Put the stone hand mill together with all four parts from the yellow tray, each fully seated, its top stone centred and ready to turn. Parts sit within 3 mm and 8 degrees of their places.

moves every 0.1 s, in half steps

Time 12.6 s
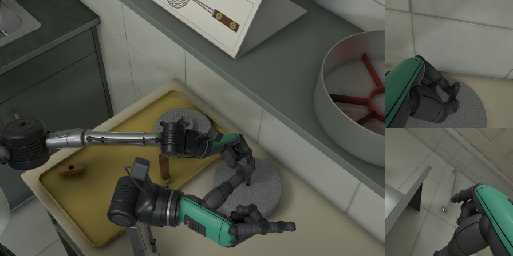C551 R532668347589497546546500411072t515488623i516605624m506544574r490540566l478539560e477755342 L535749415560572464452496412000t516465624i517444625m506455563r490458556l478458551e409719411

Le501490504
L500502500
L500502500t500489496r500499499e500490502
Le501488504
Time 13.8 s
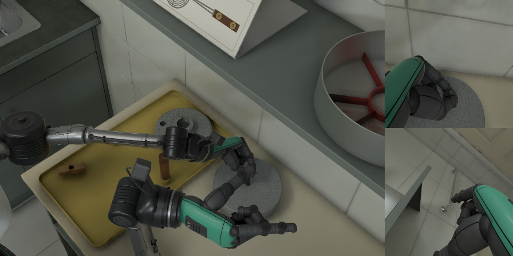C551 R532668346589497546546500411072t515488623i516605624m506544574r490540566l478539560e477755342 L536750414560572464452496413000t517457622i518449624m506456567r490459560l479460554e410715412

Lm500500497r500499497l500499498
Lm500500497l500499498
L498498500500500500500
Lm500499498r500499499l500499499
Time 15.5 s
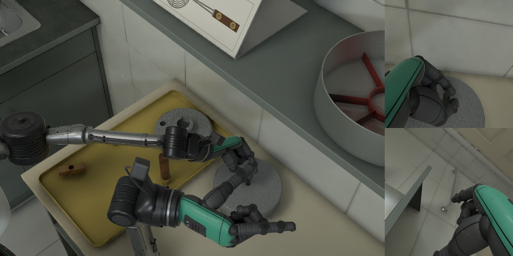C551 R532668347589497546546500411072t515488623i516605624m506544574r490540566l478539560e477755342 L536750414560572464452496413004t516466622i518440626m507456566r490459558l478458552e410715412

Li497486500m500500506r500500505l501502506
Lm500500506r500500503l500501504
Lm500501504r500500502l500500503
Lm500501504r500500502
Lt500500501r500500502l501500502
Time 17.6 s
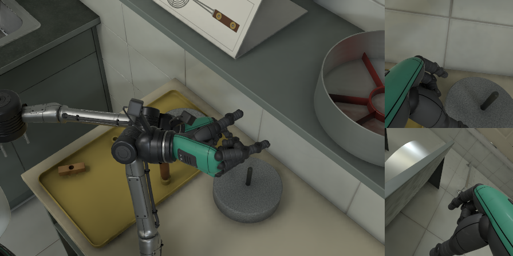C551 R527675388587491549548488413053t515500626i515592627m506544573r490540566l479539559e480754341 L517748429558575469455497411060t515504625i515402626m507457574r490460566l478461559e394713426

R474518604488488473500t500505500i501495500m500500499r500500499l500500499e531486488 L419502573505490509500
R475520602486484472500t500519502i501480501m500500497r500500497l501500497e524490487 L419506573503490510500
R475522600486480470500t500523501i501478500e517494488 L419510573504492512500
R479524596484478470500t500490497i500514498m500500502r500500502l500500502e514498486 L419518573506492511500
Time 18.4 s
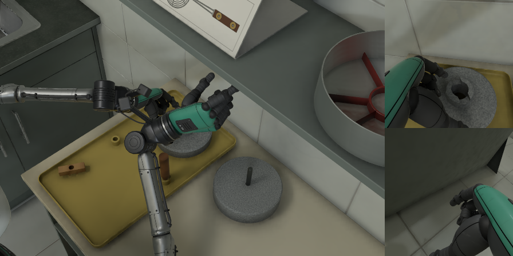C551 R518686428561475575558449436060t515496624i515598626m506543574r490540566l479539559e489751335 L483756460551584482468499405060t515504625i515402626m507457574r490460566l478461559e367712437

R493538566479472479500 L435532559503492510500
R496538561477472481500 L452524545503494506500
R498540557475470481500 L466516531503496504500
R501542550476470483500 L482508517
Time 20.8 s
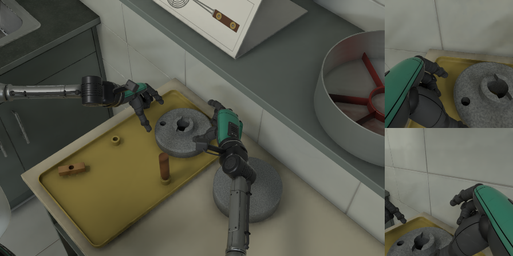C551 R509745448446563555537459583061t515495625i515598625m506544574r490540566l479539560e513725318 L474761469548587486472500404060t515504625i515402626m507457574r490460566l478461559e359713437

R494548499460490503500
R499546504460494501500
R501546508459498497500
R508540513460504491500
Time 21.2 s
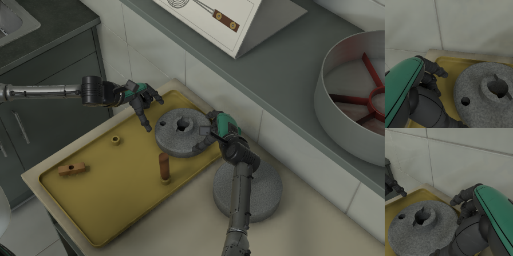C551 R509756448444576533534485593061t515495625i515598625m506544574r490540566l479539560e513718326 L474761469548587486472500404060t515504625i515402626m507457574r490460566l478461559e360714437

R515534518464510487500
R519524518470512486500
R518516516478510485500
R513508510488506489500
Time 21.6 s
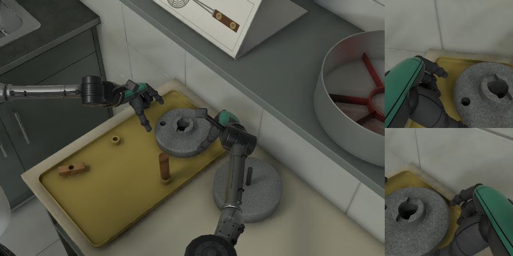C551 R513761451453586521540500592061t515495625i515598625m506544574r490540566l479539560e510712335 L474761469548587486472500404060t515504625i515402626m507457574r490460566l478461559e360713437

R504502503495504495500
hold
hold
R500500500
hold
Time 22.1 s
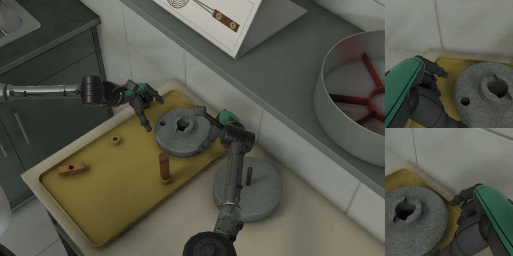C551 R513761451455587521541500591061t515495625i515598625m506544574r490540566l479539560e509711337 L474761469548587486472500404060t515504625i515402626m507457574r490460566l478461559e360713437

R500504500 L500504498
R500514502 L501516496e502500500
R499526504 L503530492
R497538504 L505540491
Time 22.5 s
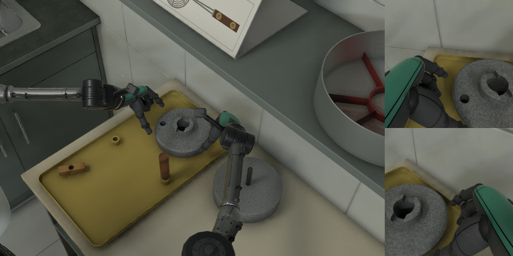C551 R513763452455587521541500591061t515495625i515598625m506544574r490540566l479539560e508712337 L474763469548587486472500404060t515504625i515402626m507457574r490460566l478461559e360714437

R491536507 L509542489
R483524508 L517528490
R477510509 L523514489
R475504509 L525504489
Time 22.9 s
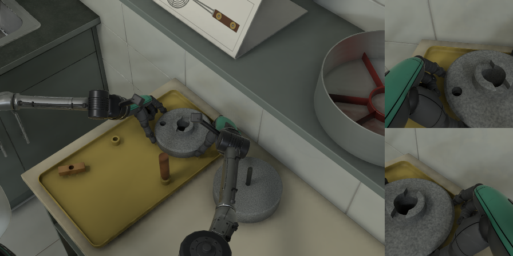C551 R511770454455587521542500591062t515495624i514600625m506544574r490540566l479539560e507715339 L477771467548587486472499404061t515505625i515401626m507457574r490460566l478461559e363717436

R477500507 L523500491
R481500507 Lt504494502i502507502m500500499r500500499
Rt504503501i504495502 Lt507488503i503512503m500500497r500500497l501499498
Rt505504501i505493502 Lt508483503i503517503
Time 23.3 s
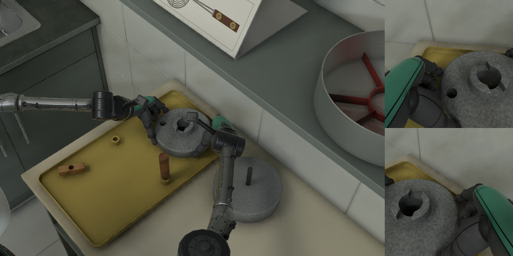C551 R509770454455587521542500591067t511492623i511603624m506544574r490540566l479539560e507715340 L479771466548587486473499404064t510507624i512399625m507457573r490460565l478461559e365718436

R488500504t506505501i506492503 Lt509478503i504522504m500500497r500500497l501499497
R486500504t504508502i504489503 L513500490t509477502i504523503m500500497r500500497
R481500507t503515503i503483504m500500497r500500498l501501498 L517498490i504522503m500500497l501500498
R477500507500496502500t503522503i503477504r500500497 L522498487t509479503i503521503m500500497r500500497l500500498
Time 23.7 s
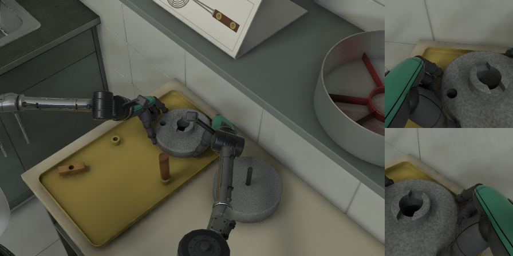C551 R509770454456587521543500590066t510492623i510602624m506544573r490540565l479539559e507715340 L479771466547587486473500404062t509506624i511401625m507457569r490460561l479460556e366718436

R475500507t505522503m500500497l501501497 L524498487t506480503i504520503m500500497l500500498
R473502510i505477504m500500497r500500497l501500497 L524500485m500500497r500499497l500500498
R471502510t506520503m500500497r500500497 L526500484m500500497r500499497l500499498
R471502510m500500497r500500497l500500498 L526500482t508479503m500500497l500499498
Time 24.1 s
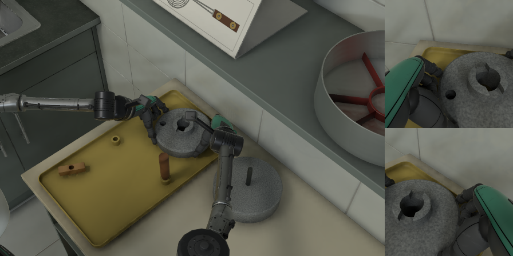C551 R509769454456587521543500590065t508494624i510603624m506544569r490540562l479539556e507715340 L479770467547587487474499403063t506506623i511401625m507456566r490459558l479460553e367718436

R469502510m500500497r500500497l500500498 L526500482m500499498r500499498l500499498
L526500480
R467502507m501500497r500501497l500501498 L525500478
R466502505 L525500476t510480503i505520503m500499499r500498499l500499499
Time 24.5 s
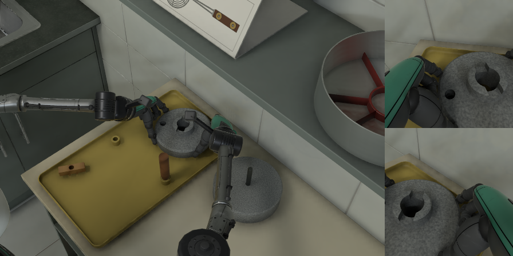C551 R508769454456587521544500590065t508494624i510604623m506544566r491540558l479540553e507714340 L480770466547587487475499403062t504505623i511400624m507456563r490459556l478459551e367718436

R466502505m500500497l500501498 L525500474
R464500505 L525496474
R464492505m500501498r499501499l500501499 L525490476
R465486507 L525482478
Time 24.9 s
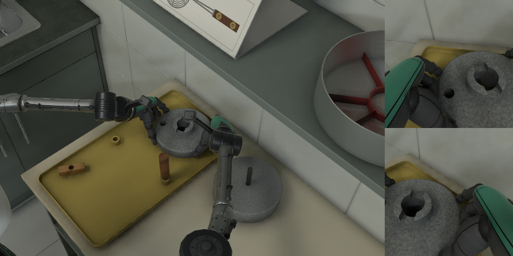C551 R508769454456587521544501590064t507495624i510605623m506544563r490541557l478541552e507714339 L480770466546588487475498403062t503503623i510398624m507455563r490457556l478458551e367718436

R465478507 L525476478
R465468507t508519503r500502499 L525466478
R465456507 L525452478
R463452507 L523444479
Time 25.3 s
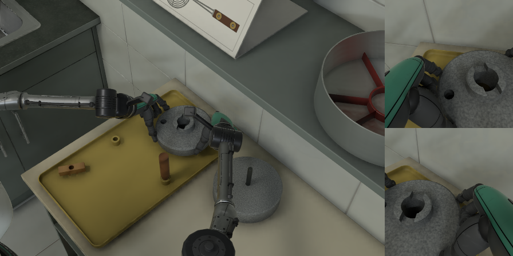C551 R508764454456587521545501589064t505496624i510605623m507545563r490543556l478542551e508712338 L480766466546588487476499403061t502502623i510398624m507455563r490457556l478458551e367717436

R463456507 L523446479
R463468507 L523458477
R463478507 L523470479
hold
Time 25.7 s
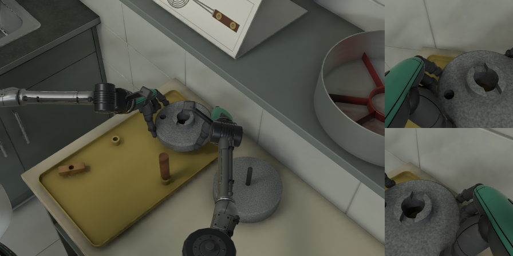C551 R508761454456587521545501589064t505496624i510605623m507545563r490543556l478542551e509710337 L480762466546588487476499403061t502502623i510398624m507455563r490457556l478458551e367715436

hold
hold
R468480500 L527472472
R473470494502492502500 L534462465
R483456482502494502500 L542448456501514494500
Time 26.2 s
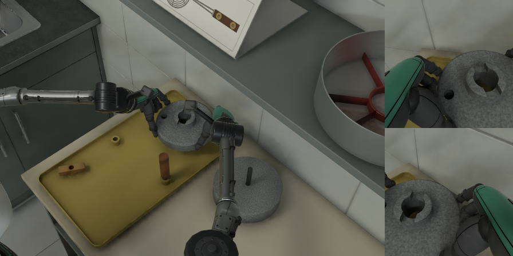C551 R510758452457588522546500589064t504496624i510605623m507545563r490543556l478542551e510709336 L482760464546588487476499403061t501502623i510398624m507455563r490457556l478458551e368714436

R490448473503494504500 L550440449
R497440466503496504500 L556430440501516494500
R501434460503496504500 L562426435499516494500e545470492
R504432455502496502500 L563426431499516494500e549468489
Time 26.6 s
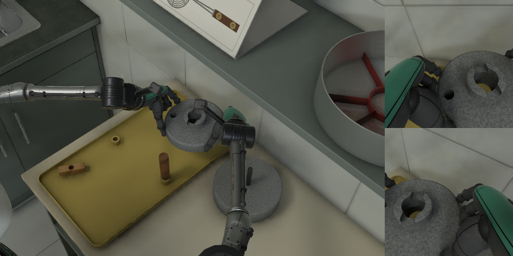C551 R517748443457587524550501587064t504496624i510606623m507545563r490543556l478542551e514705327 L489750457546588485472498404060t501502623i510398624m507455563r490457556l478458551e373710436

R506434455502496502500 L565428429501518494500e551470487
R510442452502496502500 L567436426501518496500
R511446450503498504500 L568440424501518494500
R513454448503498504500e509484450 L570446422499520494500
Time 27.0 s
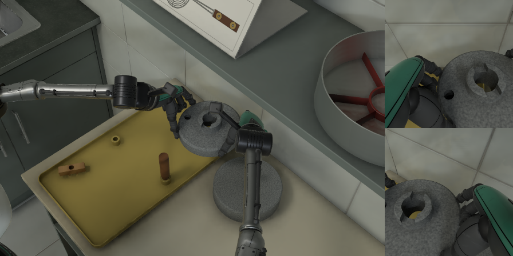C551 R526739431459587527555500584064t504496624i510606623m507545563r490543556l478542551e517701315 L499740446545588483466499406060t501502623i510398624m507455563r490457556l478458551e382706433

R515456446502500502500 L572450420499522494500
R515462444502502502500 L574456417499524494500
R514468442502504502500 L573460415499524494500
R517474443502504502500 L573466415501524494500e560484464
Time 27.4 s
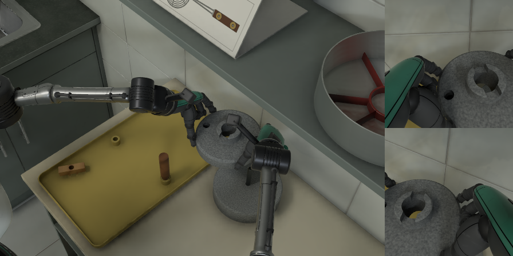C551 R536734417462587531563500578064t504497624i510606623m507545563r490543556l478542551e519699302 L511735435543588478457498410060t501502623i510398624m507455563r490457556l478458551e393704428

R517478445502502502500 L571472416501524494500e559484460
R514482452502500502500 L568478420499522494500e555492458
R507484461502500502500 L561480425499522494500e549488459
R496490472502498502500 L548484435499518494500e538484467
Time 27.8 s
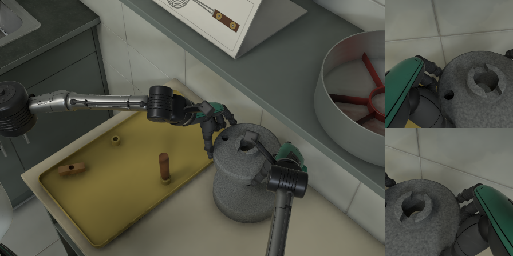C551 R544733405464587534569501572064t504497624i510606622m507545563r490543556l478542551e518700291 L521734425540588475449498414060t501502623i510398624m507455563r490457556l478458551e403701421

R488488487 L537482447499516492500e527484474
R478488501502492502500 L525484458
hold
hold
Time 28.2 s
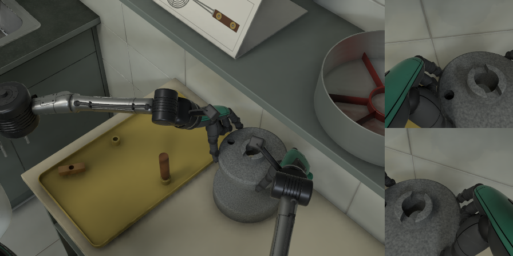C551 R546733402465587534571501570064t504497624i510606622m507545563r490543556l478542551e517699288 L524734423541588474448499415060t501502623i510398624m507455563r490457556l478458551e405699418

hold
R470498516 L512496468
R468510516 L512506468497510496500
R468526516502488502500 L512522470
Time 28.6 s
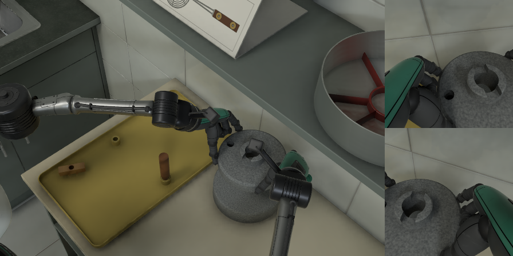C551 R546736403465587534571501571064t504497624i510606622m507545563r490543556l478542551e517700288 L524736423540588473448498415060t501501623i510398624m507455563r490457556l478458551e405700418

R468534516500488502500 L514532470497510496500
R468544516 L512542470
R468548518501490504500 L512544472496510497500
R468548518 L512544470e509522491
